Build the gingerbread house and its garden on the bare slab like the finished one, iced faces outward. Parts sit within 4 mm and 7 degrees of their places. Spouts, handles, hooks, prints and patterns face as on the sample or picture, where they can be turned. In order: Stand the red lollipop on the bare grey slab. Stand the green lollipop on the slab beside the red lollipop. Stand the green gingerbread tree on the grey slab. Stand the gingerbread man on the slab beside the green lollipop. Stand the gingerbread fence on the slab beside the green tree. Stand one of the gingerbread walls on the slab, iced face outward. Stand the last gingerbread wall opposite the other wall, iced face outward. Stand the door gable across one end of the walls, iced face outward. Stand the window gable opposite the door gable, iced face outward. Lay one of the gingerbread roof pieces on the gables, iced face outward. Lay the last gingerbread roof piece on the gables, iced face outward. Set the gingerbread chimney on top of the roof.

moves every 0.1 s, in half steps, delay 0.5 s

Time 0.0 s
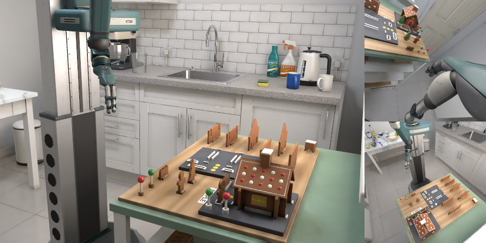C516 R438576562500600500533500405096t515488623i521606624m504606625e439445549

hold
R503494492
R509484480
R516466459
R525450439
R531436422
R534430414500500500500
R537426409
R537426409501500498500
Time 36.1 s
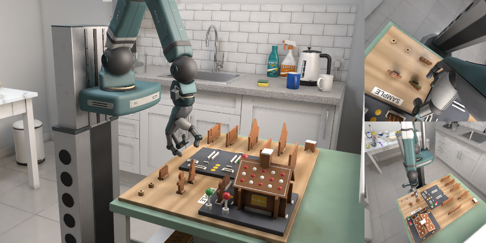C516 R507594502549580464435561547037t516511613i515583614m506544574e468466555

Ri504489500m500498504
Ri503489499m499498504
Ri501489499m499498504
Ri499489498m500498504
Ri499490498m500499505
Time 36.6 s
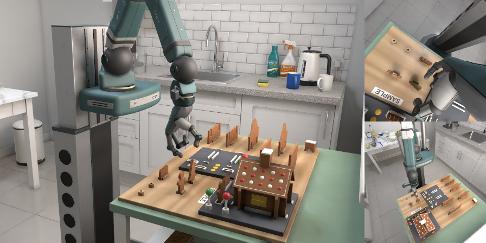C516 R507594502549580465435561546033t516511613i519578618m506541577e468466554

Ri499490497m500499505
Ri499490497m500499505
Ri499490497m500499505
Ri499490496m500499505
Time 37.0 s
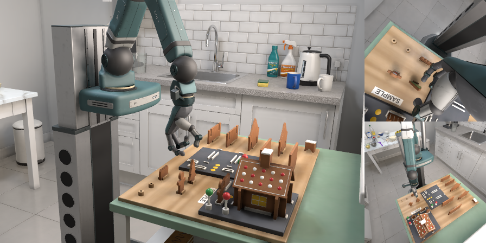C516 R507594502549580465435561546025t516511613i523564617m505538582e468466554

Ri499490495m500500505
Ri499490495m500500505
Ri499491495m500500505
Rm500500505
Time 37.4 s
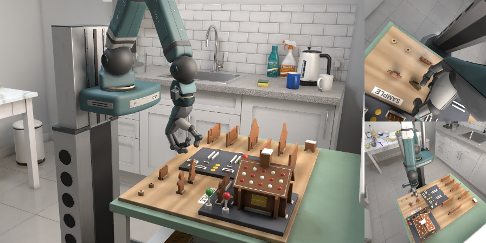C516 R507594502549580465435561546018t516511613i521551613m506537589e468466554

Rm500500505
Rm500500504
hold
R500502500
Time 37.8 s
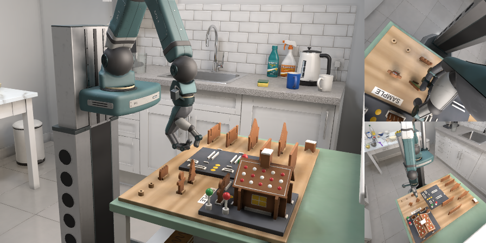C516 R507594502549580465435561546011t516511613i520538608m506536596e468466554

R500518500
R502536501
R502552501
R502558501
R499550502
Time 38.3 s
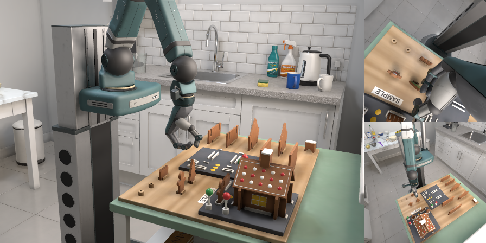C516 R507594502549580465435561546009t516511613i519534605m506536602e468466554

R499536502
R499518502
R500506500
hold
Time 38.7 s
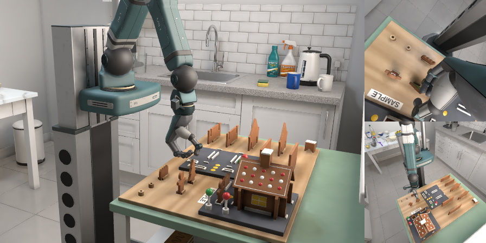C516 R507602502549580465435560546009t516511613i519534605m506536602e471469551

hold
Rt495504500
Rt493507500
Rt494507500
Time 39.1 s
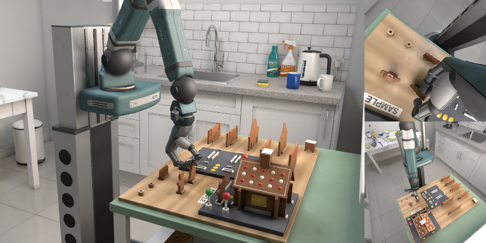C516 R507608502549580465435561546009t516511613i519534605m506536602e475473546

Rt496506500
Rt498506500i500500499
Rt498506500i500499499
Rt499506500m500500501
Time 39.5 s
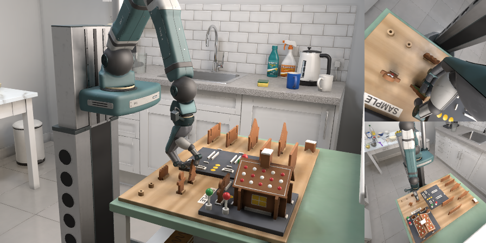C516 R507608502549580465435561546006t512514614i519534605m506536602e475474546

R500500500502500501500
Rm500500501
R500502500
R500502500500500500500
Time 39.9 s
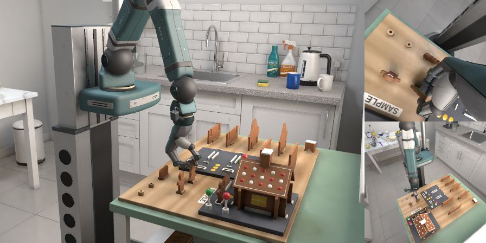C516 R507608502549580465435561546002t509518615i520535605m505536602e475473546

hold
R500500500
R500490500
R501478503500496500500
R500470513500476500500
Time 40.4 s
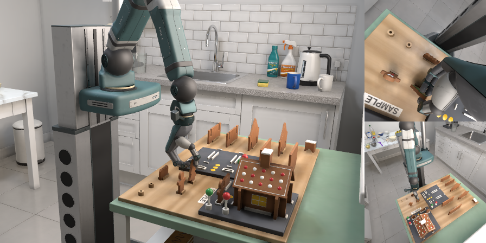C516 R507608502549580465435560547001t508520617i520535606m505537603e475473546

R498470525500452500500
R498476535500428500500
R502482543500414500500
R505488546500408500500
R507490547500408500500
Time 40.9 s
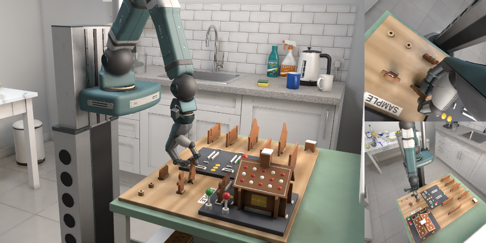C516 R507606502549580465435560546001t508520617i520535606m505537603e474472548

R509490548500408500500
R511490548500408500500
R514494547500412500500
R513500542500422500500
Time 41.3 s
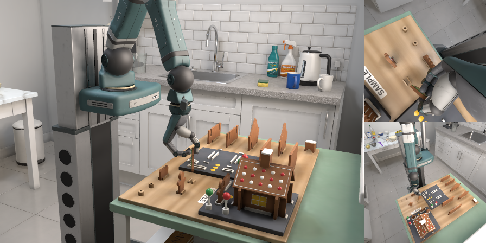C516 R508601510560580491421560512001t508520617i520535605m505537603e470468553

R510510533502442501500
R507516522502464501500
R503512510500484500500
R501506503
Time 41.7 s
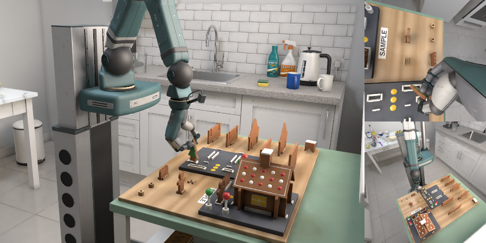C516 R509599521553580529430560461001t508520617i520535605m505537603e469465557

hold
R500500500500500500500
hold
R497506497502504501500
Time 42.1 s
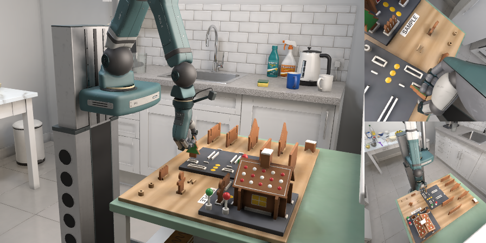C516 R511600529535580549453560436001t508520617i520535605m505537603e471466558

R497514497502506501500
R497520497502506501500
R499518497
R500512500
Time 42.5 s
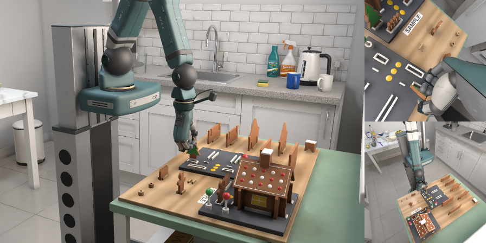C516 R511601530534580550455560434001t508520617i520535605m505537603e472466558

hold
hold
R500500500
Rt500503499
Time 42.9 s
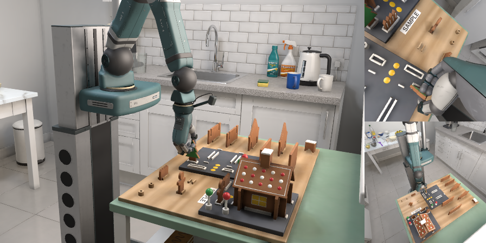C516 R510604529535580549452560437001t508520617i520535605m505537603e473467556

Rt500501500
Rt500499502i500501501
Rt500499504i500503502
R500498500t500498504i501505502
Rt502484507i501528505m500500486
R500496500t504481505i499540510m501503478
R500488500t504485501i497536507m501504480
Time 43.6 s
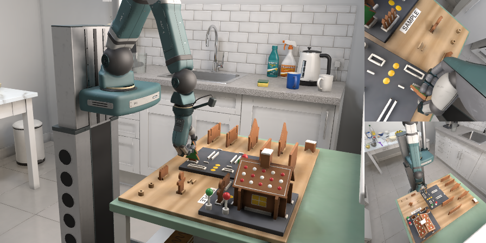C516 R510605529535580549452560437001t508520617i520535605m505537603e474468555

R500476500t505496499i496522503m500505487
R500460500t504502499i497509499m500503495
R500450500t503504499i498504499m500502497
R500452500t502506495m500502497
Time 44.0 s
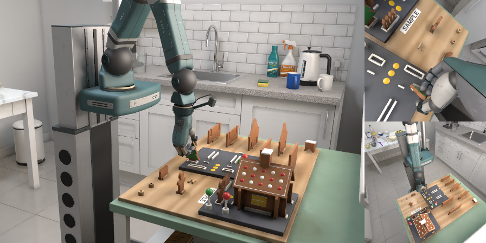C516 R510605529535580549452560437012t508513623i520544608m506536599e474468555

R500466500t498508490
R500482500t499506491
Rt500503494
Rt501500497
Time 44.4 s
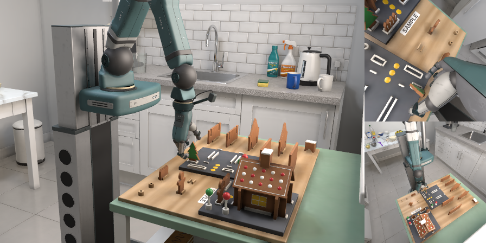C516 R510600529535580549452560437045t514501625i517581615m506541577e471466558

hold
Ri505494503m500495501
Rm500497503
Ri505492502m500498504
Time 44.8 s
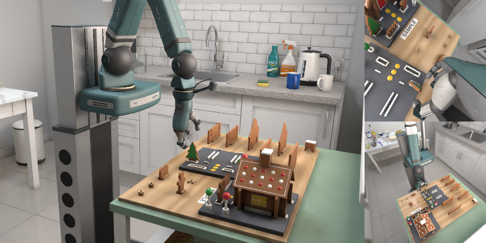C516 R510592529535580549452560437038t514510616i516583615m506543574e467462563

Ri503490500m500499505
Ri502489500m500498505
Ri501490499m500498504
Ri500490498m500498505
Ri499489498m500499505
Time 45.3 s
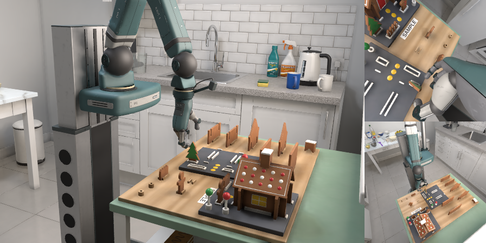C516 R510592529535580549452560437034t515511613i520578617m506540576e467462563

Ri499490498m500499505
Ri499490497m500499505
Ri499490496m500499505
Ri499490496m499499505
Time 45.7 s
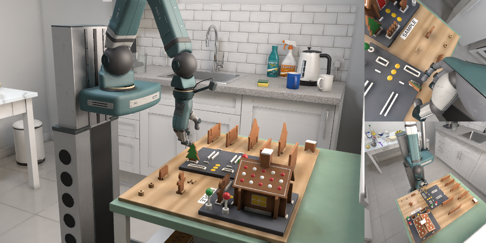C516 R510592529535580549452560437027t515511613i523566617m506538582e467462563

Ri499490496m499500505
R499500497500502500500i499491495m500500505
R496502486500512500500i499491494m500500505
R491502471500528500500m500500505
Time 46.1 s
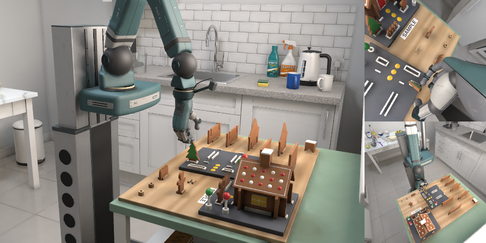C516 R510592529535580549452560437019t515511613i522553614m506537589e467462563

R481504449500552500500i499496498m500500505
R473506431500572500500m500501504
R469508418498588499500
R471510412498596499500
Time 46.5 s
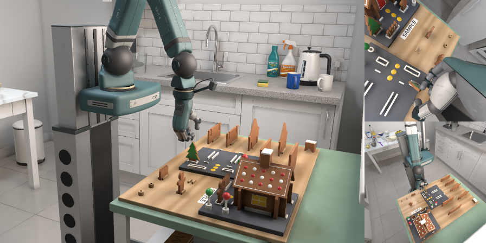C516 R510592529535580549451560437013t515510613i520541609m505536596e467462563

R473508412498600499500
R475508413500600500500
R479508419500594500500
R485508427498584499500
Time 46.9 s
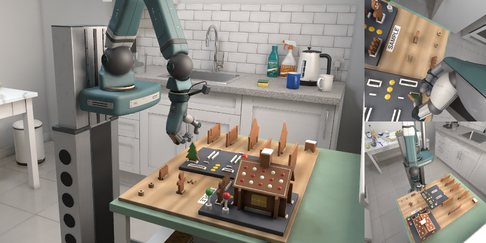C516 R507593519549580534433560456010t515510613i519534605m505536602e466464559

R489506446498564499500
R494504462500542500500
R498502480500522500500
hold
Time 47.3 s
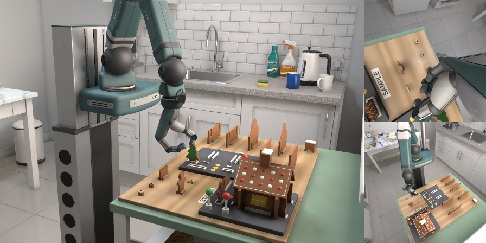C516 R502595499559580493420560510010t515510613i519534605m505537603e465467551

hold
hold
hold
R500516500
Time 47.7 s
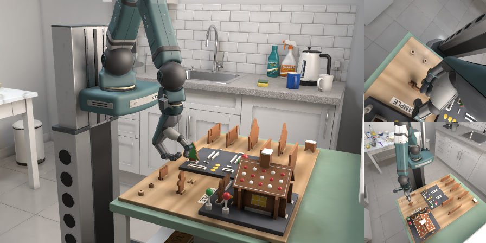C516 R499596486550580467434560545010t515510613i519534605m505537603e466471545

R500534500
R500550500
R500554500
R499548502
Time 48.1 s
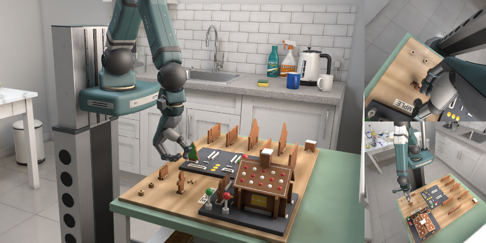C516 R499596485549580465435560547010t515510613i519534605m505537603e466471544

R499534502
R499518502
hold
hold
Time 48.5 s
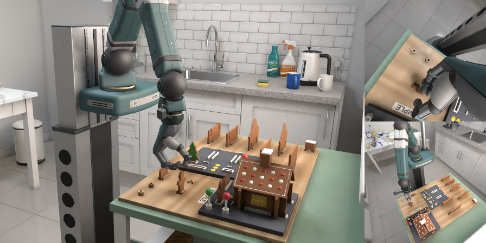C516 R499604485549580465435560547010t515510613i519534605m505537603e468474541

hold
Rt494507500
hold
Rt495507500
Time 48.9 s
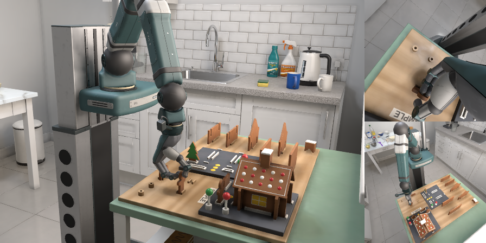C516 R499610485549580465435560547010t515510613i519534605m505537603e470478537

Rt497506500
Rt498506500m500499500
Rt498506500
Rt498506500m500498499
Rt499505499
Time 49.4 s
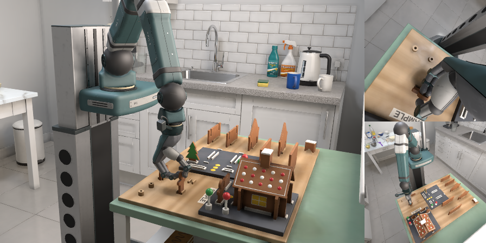C516 R499610485549580465435560547006t511515614i519534605m505537603e470478537

Rt499503499
hold
hold
R502490501500498500500
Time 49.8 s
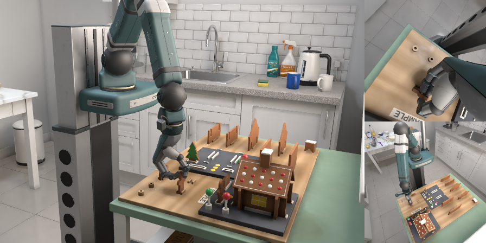C516 R499610485549580465435560547003t509518615i519535605m505537603e470478537

R504478501500494500500
R518468510500476500500
R536468523500454500500
R555476536500430500500
R566484542500414500500
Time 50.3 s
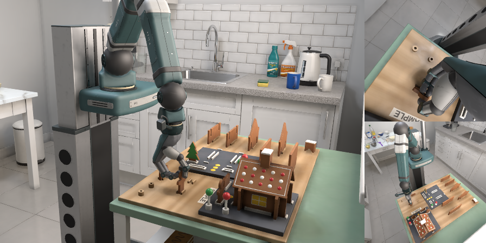C516 R499610485549580465435560547001t508519616i519535605m505536602e470478537

R574488544500408500500
R578488544500408500500
R581490547500408500500
R583490548500408500500
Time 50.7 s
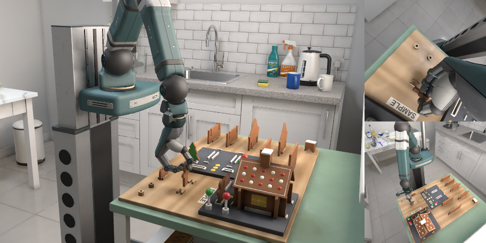C516 R503604488554580474428560535001t508519616i519535606m505536603e470475541

R579494546500412500500
R572500542500422500500
R553510531500442500500
R531516519498466499500
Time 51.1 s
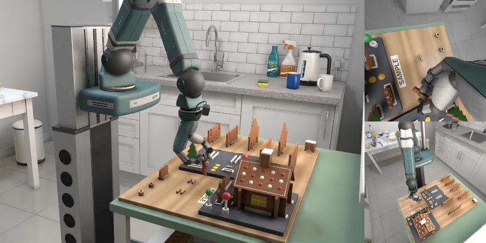C516 R518601498559580511421560486001t508519616i519535606m505536602e475474545

R514514509498484499500
hold
R500500500500500500500
hold
